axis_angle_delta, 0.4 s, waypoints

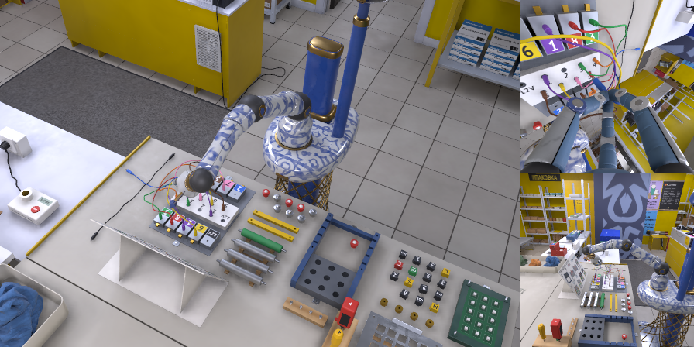R 585 -183 1054, -35 -57 -74, -42 -61 67, 0, tips 0 -4 147, 7 4 148, -6 5 149. Base. Camera 1518 588 2382, -62 -31 -72, -49 87 4

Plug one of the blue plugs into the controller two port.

position: -2.3 3.1 -8.9; rotation: 0.13 0.18 -0.97 6.6; gripper: 0.7; thumb: 0.0 1.3 -0.8; index: -1.7 -1.0 -1.1; middle: 1.8 -1.2 -1.2
base: 0.0 0.0 0.0
